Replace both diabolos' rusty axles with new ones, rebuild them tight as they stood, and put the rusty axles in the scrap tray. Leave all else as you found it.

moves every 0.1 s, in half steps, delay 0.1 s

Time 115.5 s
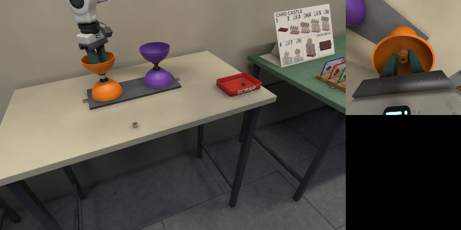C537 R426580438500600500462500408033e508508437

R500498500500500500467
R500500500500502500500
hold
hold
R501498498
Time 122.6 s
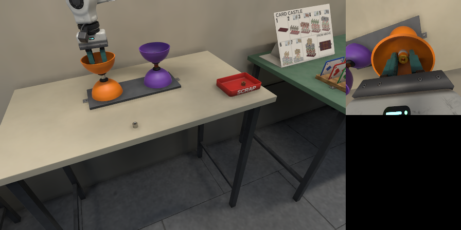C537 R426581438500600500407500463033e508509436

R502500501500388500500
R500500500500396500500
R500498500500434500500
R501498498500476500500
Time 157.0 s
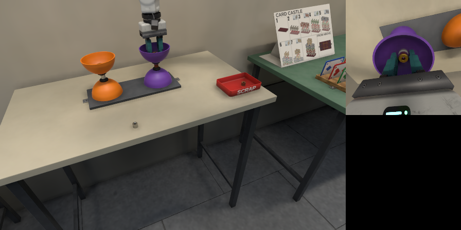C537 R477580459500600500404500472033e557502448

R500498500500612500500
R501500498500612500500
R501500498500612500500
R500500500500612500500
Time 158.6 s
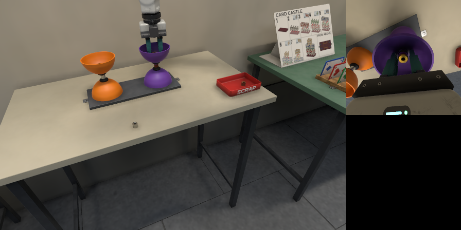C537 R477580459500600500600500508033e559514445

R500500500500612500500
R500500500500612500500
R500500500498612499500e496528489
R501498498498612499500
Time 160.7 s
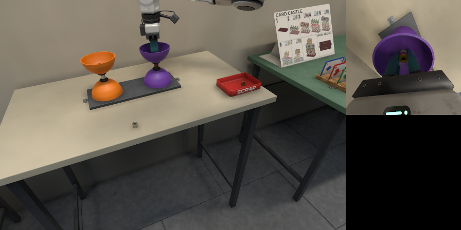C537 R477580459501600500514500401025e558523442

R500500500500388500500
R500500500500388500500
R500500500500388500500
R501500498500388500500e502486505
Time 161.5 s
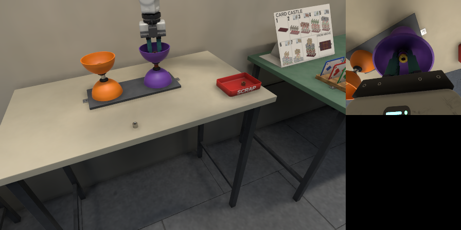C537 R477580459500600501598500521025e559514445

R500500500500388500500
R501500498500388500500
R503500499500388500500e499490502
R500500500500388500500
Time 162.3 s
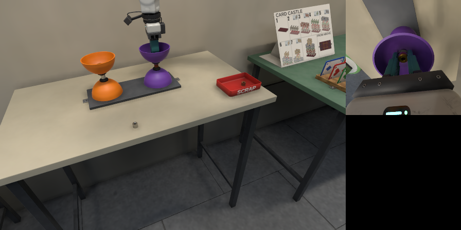C537 R477580459500600500469500595025e558506447

R502500501500388500500
R500500500500388500500e499492502
R500500500500386500500
R500500500500386500500
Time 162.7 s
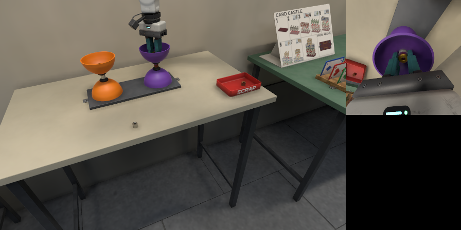C537 R477580459500600500409500541025e557504448

R500500500502388501500
R502500501500388500500
R502500501500388500500e500498500
R500500500500388500500
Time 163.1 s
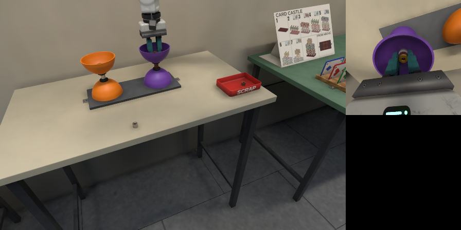C537 R477579459500600500408500460025e557501448

R500500500500396500510
R500500500500434500508
R500500500500476500500
hold
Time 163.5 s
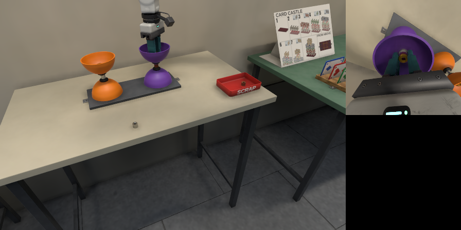C537 R477580459501600500455500411029e556500448

hold
hold
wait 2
R501498498500542500500
R501498498500586500500
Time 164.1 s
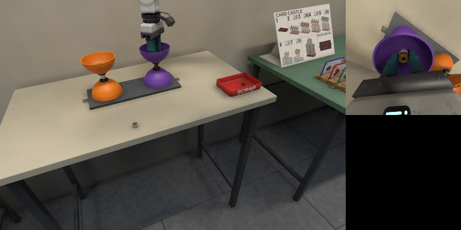C537 R477580459501600500457500410033e556500448

R500500500500604500500
R502500501500606500500
R502500501500606500500e505512498
R500500500500606500500
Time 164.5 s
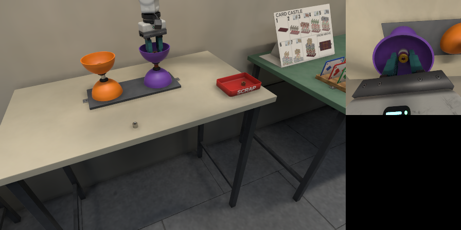C537 R477579459500600500409500459033e557501448

R498500499500606500500
R498498499500606500500
R501498498500606500500e503514497
R501500498500604500500
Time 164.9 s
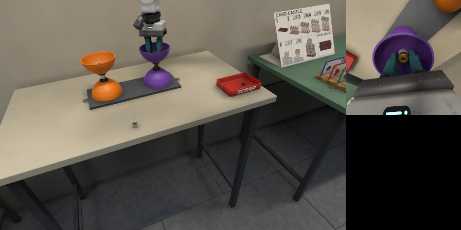C537 R477579459500600500407500536033e557503448

R500500500500604500500
R500498500500606500500
R500498500500606500500
R500500500500606500500e502516496
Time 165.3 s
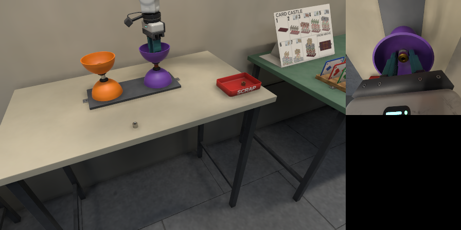C537 R477579459500600500459500591033e558506447

R500500500500606500500
R500500500500606500500
R500498500501606498500
R501500498501606498500
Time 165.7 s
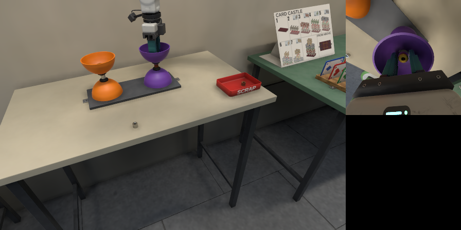C537 R477579459499600500536500593033e558509447

R501500498500604500500e502522495
R500500500500604500500
R500500500500606500500
R500498500500606500500
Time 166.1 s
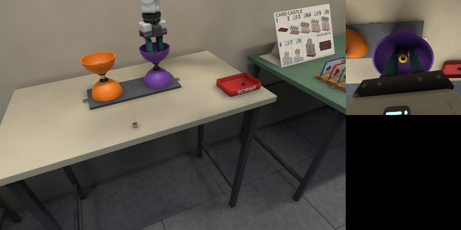C537 R477580459500600500591500541033e559513446

R502498501500606500500
R500500500500606500500
R498500499500606500500
R501500498500604500500e497526492
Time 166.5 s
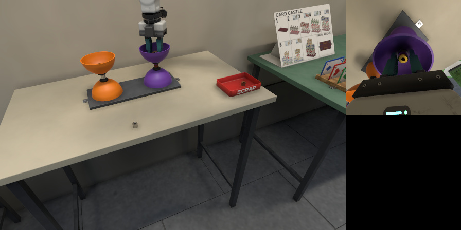C537 R477579459500600500593500464033e559516445

R501500498500604500500
R500498500500598500500
R500498500500562500500
R500500500498524499500
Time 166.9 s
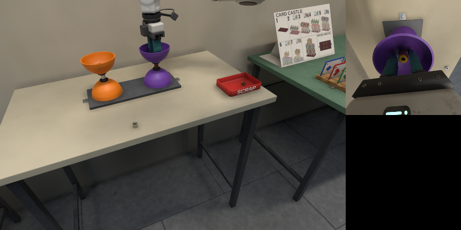C537 R477579459500600500543501410033e559521443

hold
R499500497500498500467
hold
R500498500
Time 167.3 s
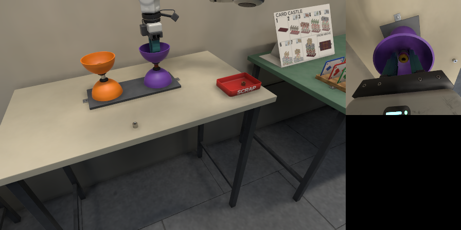C537 R477580459500600500533500406033e559521443

hold
hold
hold
R500500500500494500500
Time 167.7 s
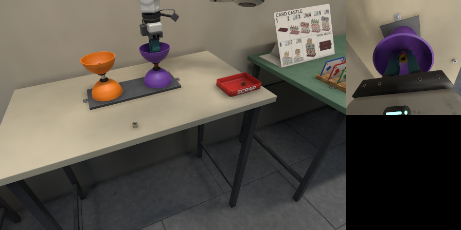C537 R477579459500600500534500406024e559521443

R500500500500458500500
R500500500500418500500
R500500500500400500500
R500500500500398500500
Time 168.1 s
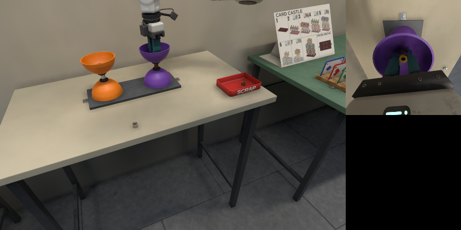C537 R477579459500600500561500420024e559519444

R500500500502396501500
R501500498502396501500
R500500500500396500500
R500500500500396500500e501488503
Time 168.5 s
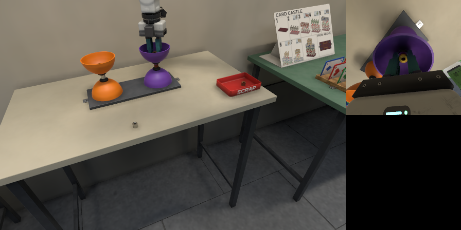C537 R477579459500600500599500485024e559514445

R501500498500396500500
R501500498500396500500
R501500498500396500500
R501500498500396500500
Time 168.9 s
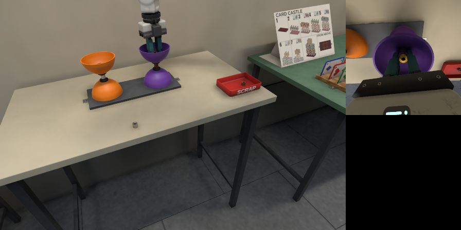C537 R477579459500600500581500558024e558511446

R500500500500396500500
R500500500500396500500
R502500501500396500500e502496501
R502498501500404500500
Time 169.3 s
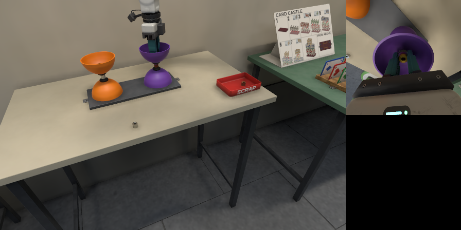C537 R477579459500600500518500598024e558507447

R501496498500440500500
R500492500500478500500
hold
hold
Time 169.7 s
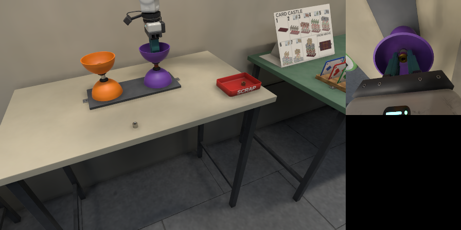C537 R477579459500600500472500596024e558506447

hold
R501482498
R501464498
R500448500
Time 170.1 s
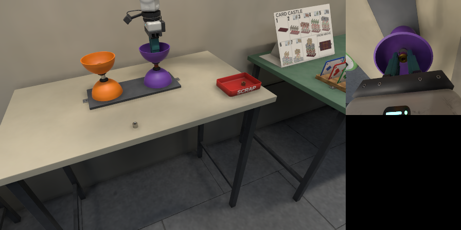C537 R477577459500600500472500596024e558506447

R504444502
R519450502500506500500
R541462501500516500500
R571478504500524500500
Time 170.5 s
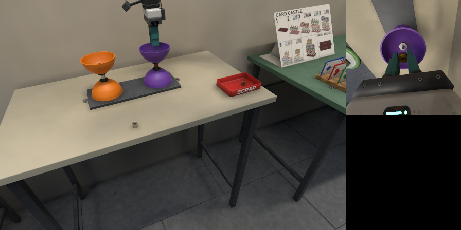C537 R479566459500600500474500596024e561499448

R593494507498530499500
R602518507498532499500
R600538506500534500500
R591560504500534500500
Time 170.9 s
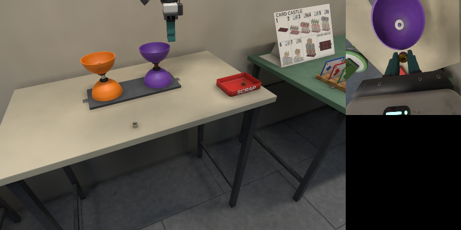C537 R497565461500600500494500600024e578499445

R577576504500534500500
R560592503500532500500e541556468
R546598501500532500500e527562470
R532604501500534500500e512564474
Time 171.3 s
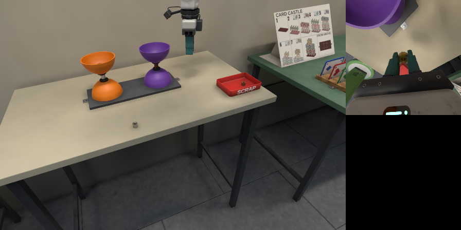C537 R514581462500600500519500598024e592507437

R522604501501534498500e501562478
R513592499501528498500
R506576501500522500500
R502552501500514500500
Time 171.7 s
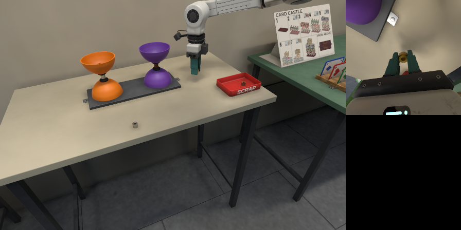C537 R519603462500600500542500591024e593521433

R501530498500504500512
R500512500
hold
R500500500
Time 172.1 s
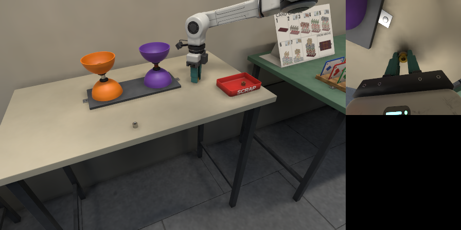C537 R519611462500600499547500588024e591525431

hold
hold
hold
hold
R500484500
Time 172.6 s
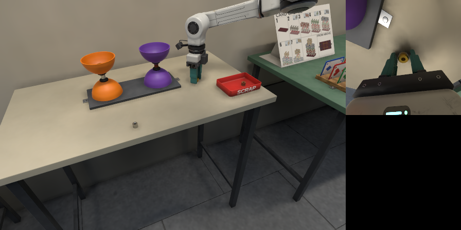C537 R519611462500600500547500588036e591525431

R500464500500500500486
R498434499497500503500
R494410499494500504500
R487394501491500505500
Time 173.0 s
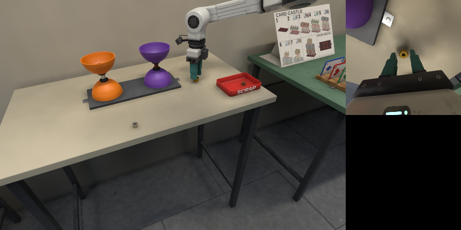C537 R519604462499600499547501588036e593521432

R479390504489500504500e499454517
R465392508489500504500e484460521
R452398513491500505500
R434412519491500505500
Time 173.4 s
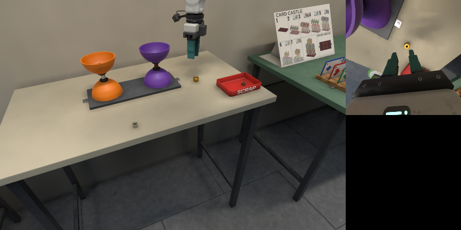C537 R515581463496600492547509588026e593511436

R419430523489500506500
R404458527489500506500
R399484529491500505500
R414508525494500504500
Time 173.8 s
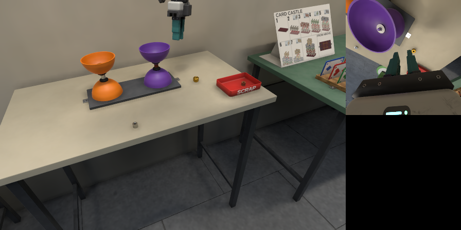C537 R498565468492598485546517587022e578505443

R437522518496500505500
R469534510
R489538504
R500526500
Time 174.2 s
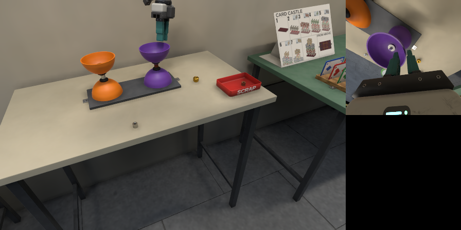C537 R484569471490598481546522586022e564507446

hold
hold
hold
hold
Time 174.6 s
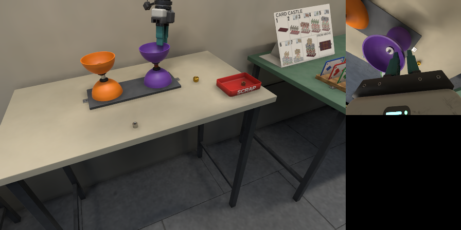C537 R484573471490598481546522586022e564509446

hold
R502498501
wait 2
R500500500
hold
R500500500498500499478
hold
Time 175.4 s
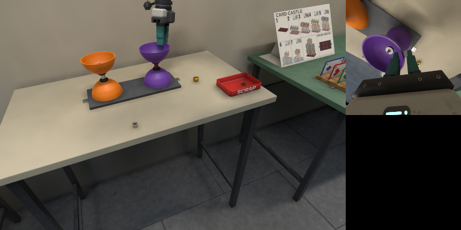C537 R484572472490598481546522586022e564509446

R500500500500500500500
hold
hold
hold
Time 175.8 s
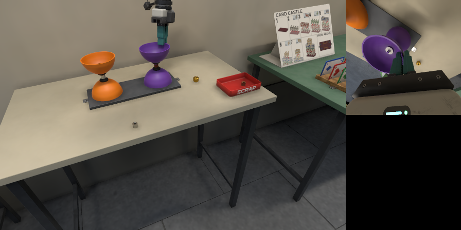C537 R484573472490598481546522586005e564509446

hold
hold
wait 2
R500488500
R500474500
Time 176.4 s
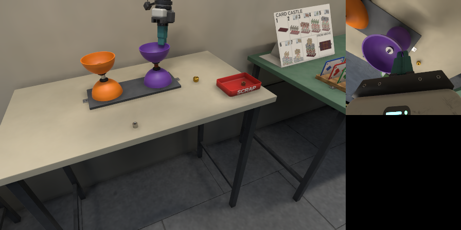C537 R484572472490598480546522586004e564509446

R500460500
R501454498
R506458496
R511470490
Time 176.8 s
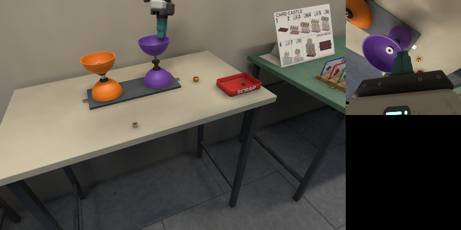C537 R484564472490598481546522586004e564505447

R522482479
R533492471
R549504461
R557518451
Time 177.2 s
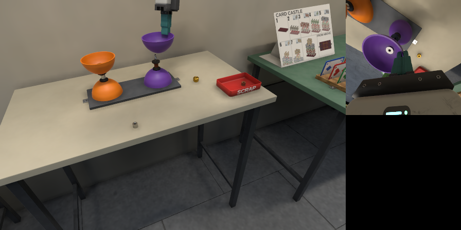C537 R490561467490598481546521586004e571503446

R567532445e576532468
R571544440
R571554440
R568562443
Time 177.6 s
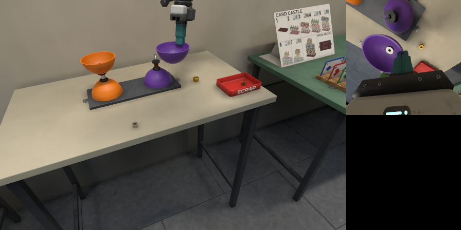C537 R505569455490598481546521586004e586509439

R561572448
R554576454
R540576465
R529570476
